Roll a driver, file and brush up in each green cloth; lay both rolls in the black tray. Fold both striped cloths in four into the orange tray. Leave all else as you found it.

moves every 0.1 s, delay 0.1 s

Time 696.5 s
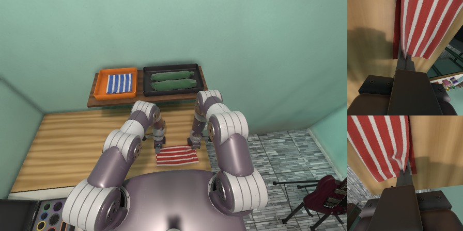C556 R533740346501600497489503599002e534613340 L474740340491594467512469406006e472621332 E494556

R500502500501500500500
hold
hold
hold
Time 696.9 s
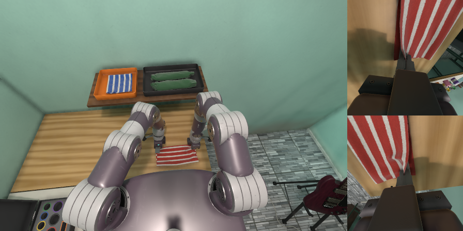C556 R533740346501600498489502599002e534613339 L474740340491594468512469406006e472622332 E494556

R499500499 L500499499499500500500
R499500500500500500508 L500499499499500500510
L499499500500500500504
R500499502501500500516 L499499500500500500503
R500499502 L500499500
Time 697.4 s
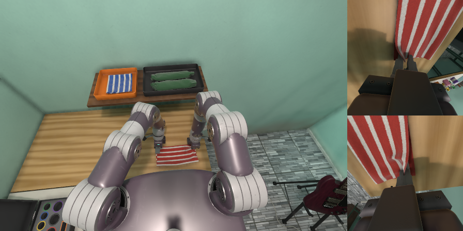C556 R533741346501600498489502599002e534613340 L474740340491594467512468406009e472622332 E494556

R499499502 L500499501
R499500502501500500500 L499499501
R500500501 L499499501
R500499502501500501500 L499499502
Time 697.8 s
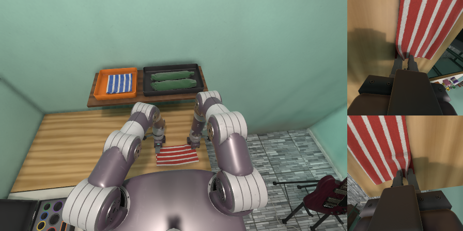C556 R533741348501600499489501599018e534614340 L474740341491594467512468406018e472623332 E494556

R499498504502500501500 L499499505
R499497509503500500500 L499498510
R499494511503500500500 L499494511501499499500
R499490507502500500500 L499490510502499499500
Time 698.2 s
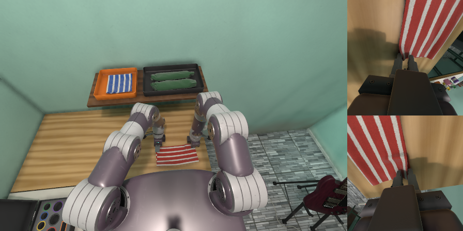C556 R533740351500600502489498599018e534613340 L474739344491594467512468406018e471623333 E494556

R500487505502500500503 L499488509502500499500
R500486505 L500487509502500499500
R504484502501500500507 L501485505503500499509
R510479497 L502481498506500499500
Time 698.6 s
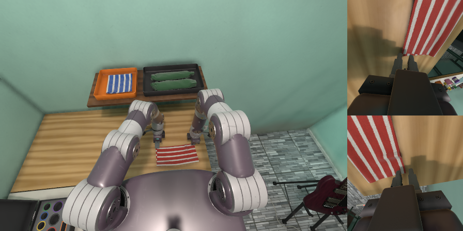C556 R533735354500600504489496599028e535607339 L474734349493595470512471405018e470617334 E494556

R514476493500500500507 L503479493507500498508
R516475491499500500500 L503478491507500498500
R516475491499500500507 L503478491507500499507
R515475492499500499500 L503478492507500499500
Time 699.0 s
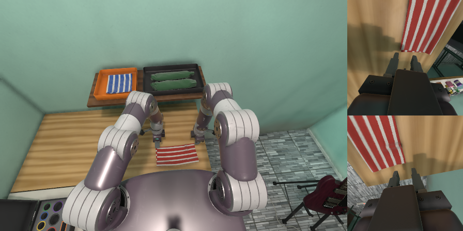C556 R539724352499600504489496599042e541596338 L475725346495598480512481403042e472602333 E494556

R515475492499500499508 L503479492506500498508
R515475492 L503479492506501498500
R512481493 L502483494505500499500
hold
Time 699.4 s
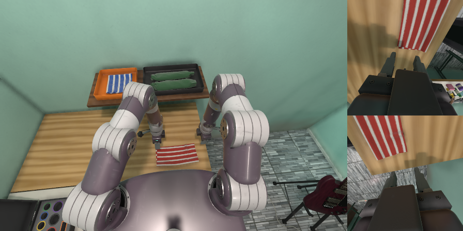C556 R546713350500600504489496599050e546586336 L477716343497600491511491401050e473591330 E494556

R501498498
R499500499 L499500500500500500500
hold
hold
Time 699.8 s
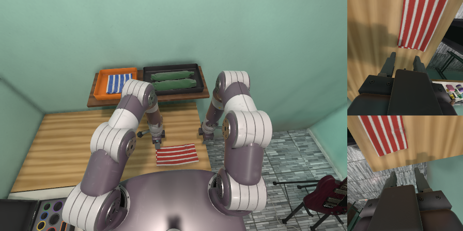C556 R547713349500600503489497599050e546586336 L477715343497600491511492401050e473591330 E494556

R504497498 L504500497501493500500
R508496497 L509501496502486500500
R509496497 L511502497502484500500
R509496497 L511502497502483500503
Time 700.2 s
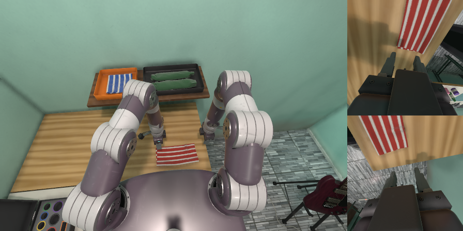C556 R549712349500600503489497599050e549585335 L479716342498600493525494403050e475591329 E494556

R509496497 L510502496502483500500
R509496496 L510502496502484500504
R508495496 L510502496502483500500
R508495497 L510502496502483500500
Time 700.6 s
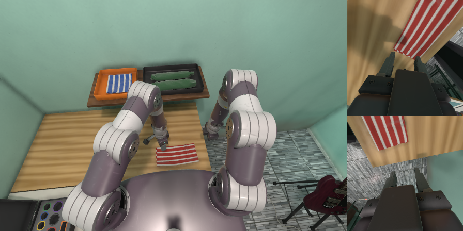C556 R553710348500600503489497599050e552583335 L484717341500600496549496413054e479592328 E494556

R509496497500500499500 L509502496502484500500
R509496497 L509502497502484500500
R509495497 L510502497502483500500
R508496497 L510502497502483500503
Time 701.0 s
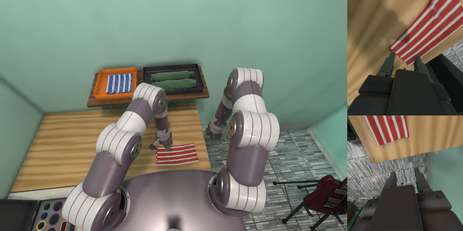C556 R557708347500600503489497599050e556581334 L489718340500600498570499428054e483593327 E494556

L510503496502484500500
R500499498 L510505495501483500500
L510506495500483500500
L510505496500483500500
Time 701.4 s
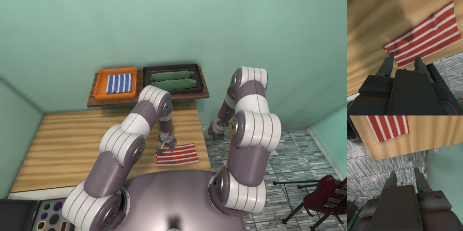C556 R559708347500600503489497599050e556581334 L493721339500600500586500449057e487595325 E494556

L511505496500483500500
L510506496500484500500
L510506496500484500500
L511505496500483500500
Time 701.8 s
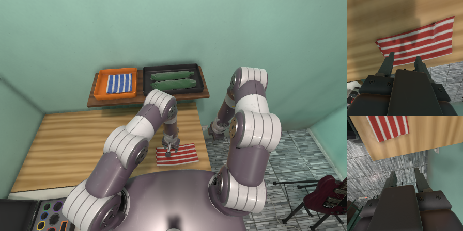C556 R559708347501600503489497599050e556581334 L498723337500600500596500472057e491598324 E494556

L511505496501483500500
L511505496501483499500
L510506495500483499500
L509506496500485500500
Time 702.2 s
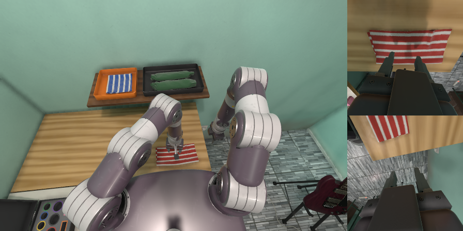C556 R559708347501600503489497599050e556581334 L503726336500600500600500499057e495601322 E494556

L506503498500491500500
hold
hold
hold
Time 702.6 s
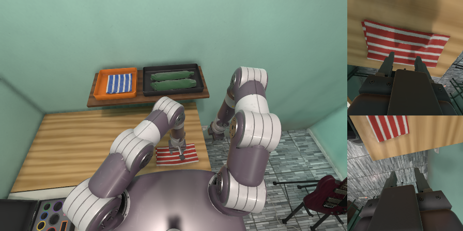C556 R559708347501600503489497599050e556581334 L506728335500600500599500510057e496603321 E494556

hold
L499510499501499500500
L499520499
R500499499 L500523499500499500500
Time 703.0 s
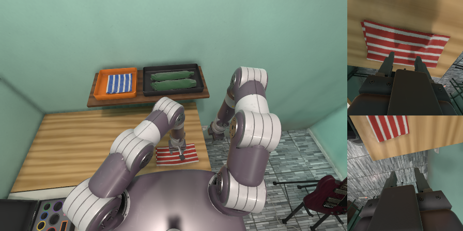C556 R559708347501600503489497599050e556581334 L506731335500600500599500511057e496607321 E494556

L500522499500499500500
L499516498
L499508499
L500505499
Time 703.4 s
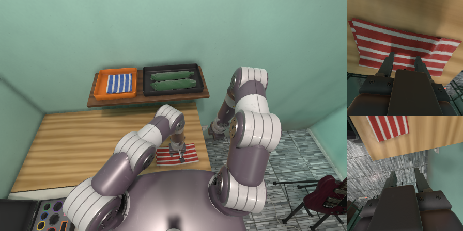C556 R559708347501600503489497599050e556581334 L506739335500600500599500512057e496615321 E494556

L499505499
L499505499
L499504500
L499502499
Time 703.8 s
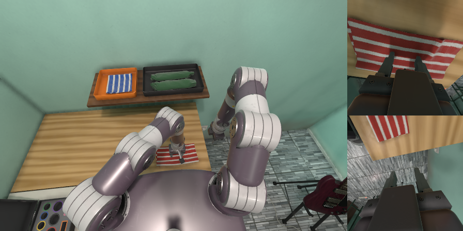C556 R559708347501600503489497599050e556581334 L506742335500600500599500512057e496617321 E494556

L499501499500500500497
hold
R499499499
hold
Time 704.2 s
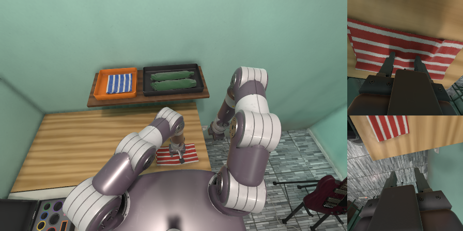C556 R559708347501600503489497599050e556581334 L506742335500600500599500512054e496617321 E494556

hold
hold
hold
L499501498500500500497
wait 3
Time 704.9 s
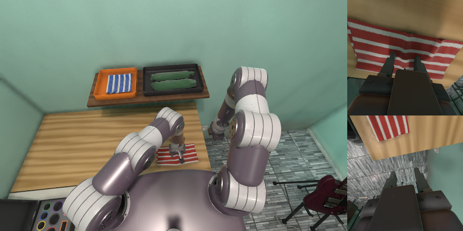C556 R559708347501600503489497599050e556581334 L506742335500600500599500512052e496617321 E494556

hold
L499501498500500500496
hold
hold
hold
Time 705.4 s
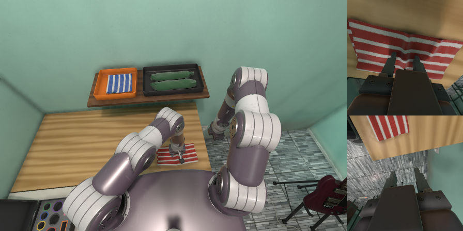C556 R559708347501600503489497599050e556581334 L506742335500600501599499512048e496617321 E494556

L498501499500500500495
hold
hold
hold
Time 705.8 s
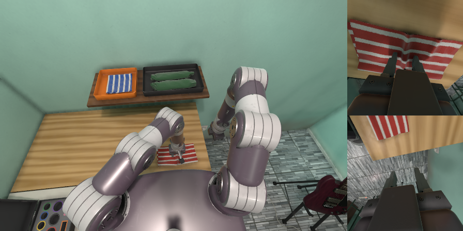C556 R559708347501600503489497599050e556581334 L506742336501600501599499512043e496617321 E494556

L499501498500500501497
hold
hold
hold
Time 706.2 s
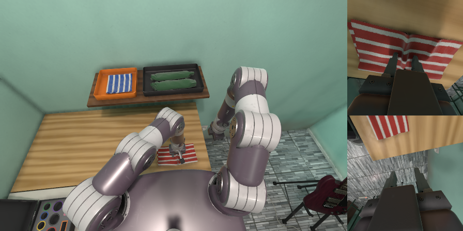C556 R559708347501600503489497599050e556581334 L506742335500600501599500512040e496617321 E494556

L499501498500500500495
hold
hold
hold
L498501498499500500497
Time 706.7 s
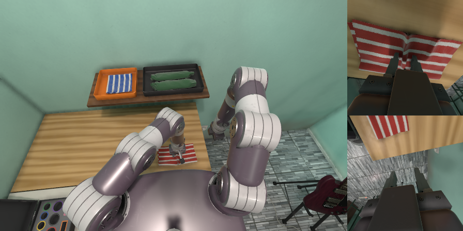C556 R559708347501600503489497599050e556581334 L506742335500600501599500512035e496617321 E494556

L498501498499500500497
hold
hold
L498501499500500500495
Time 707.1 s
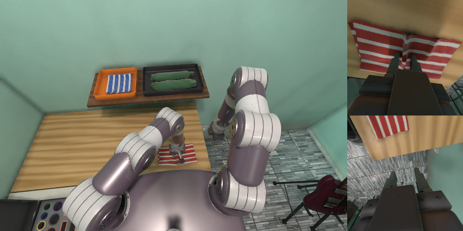C556 R559708347501600503489497599050e556581334 L506742335500600500599500512032e496617321 E494556

hold
hold
L499501498
L499501498500500500496
hold
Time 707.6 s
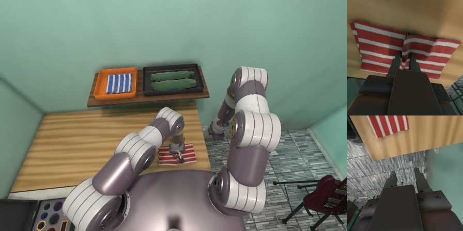C556 R559708347501600503489497599050e556581334 L506742335500600500599500512023e496617321 E494556

hold
hold
L498501498500500500496
hold
hold
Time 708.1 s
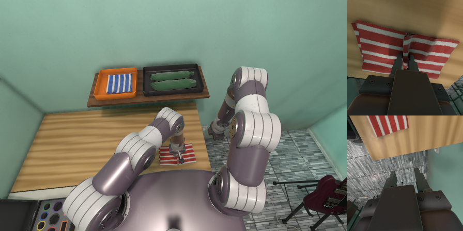C556 R559708347501600503489497599050e556581334 L506742335501600500599499512019e496617321 E494556

hold
L499501499500500501496
hold
L499501498500500500500
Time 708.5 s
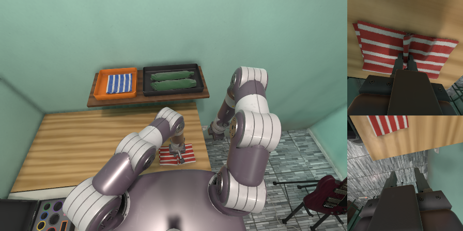C556 R559708347501600503489497599050e556581334 L506742335500600500599500512016e496617321 E494556

hold
L499501499500500500496
hold
hold
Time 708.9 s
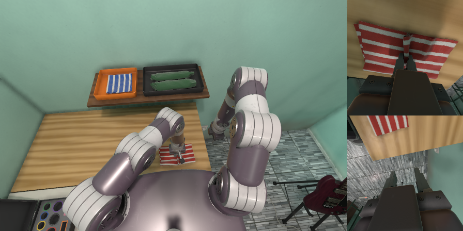C556 R559708347501600503489497599050e556581334 L506742335500600500599500512012e496617321 E494556

hold
L498501498500500500496
hold
hold
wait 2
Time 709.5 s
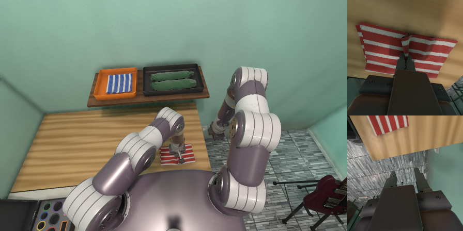C556 R559708347501600503489497599050e556581334 L506742335500600501599500512007e496617321 E494556

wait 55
L499496498
L499492498
L499489499500500500495
L499487500
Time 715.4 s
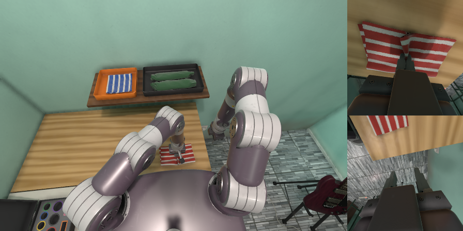C556 R559708347501600503489497599050e556581334 L506739335500600500599500512003e496614321 E494556

L499483499
L500479499
L500477499
L499477499
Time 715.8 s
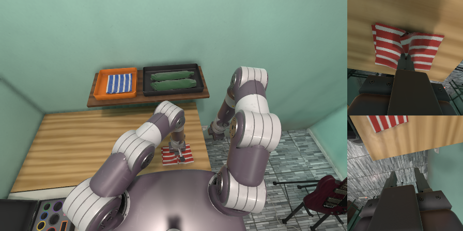C556 R559708347501600503489497599050e556581334 L506731335500600501599500512003e496605321 E494556

L499477499
L499477499
L499478499
L499479499
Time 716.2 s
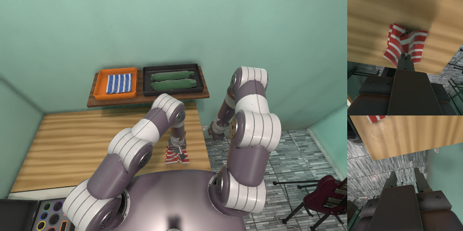C556 R559708347501600503489497599050e556581334 L506721335500600500599500512003e495596320 E494556

L499479499
L499479499
L500479499
L500481499
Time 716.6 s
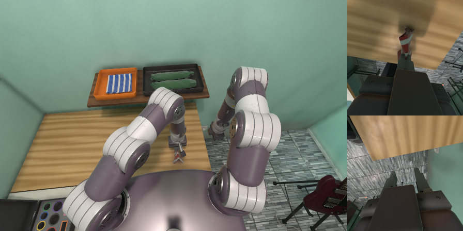C556 R559708347501600503489497599050e556581334 L506712335500600500599500512003e494587318 E494556

L499488499
hold
hold
hold
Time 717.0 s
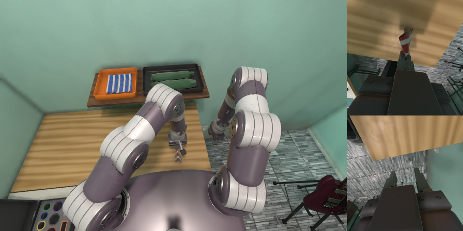C556 R559708347501600503489497599050e556581334 L506709335500600500599500512003e494585318 E494556

hold
hold
hold
hold
